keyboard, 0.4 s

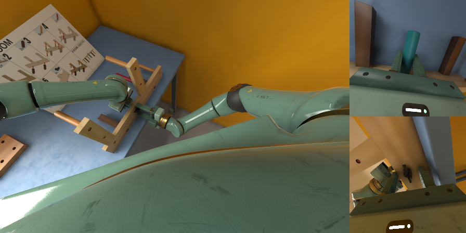R -159 576 276, -91 0 42, -10 97 -22, 54. L -235 581 312, -19 95 24, 42 -14 90, 26. Base. Camera 631, 2 92 39, 100 -2 0

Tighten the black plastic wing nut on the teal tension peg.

R> s1 i12 l6 x54 L> x10
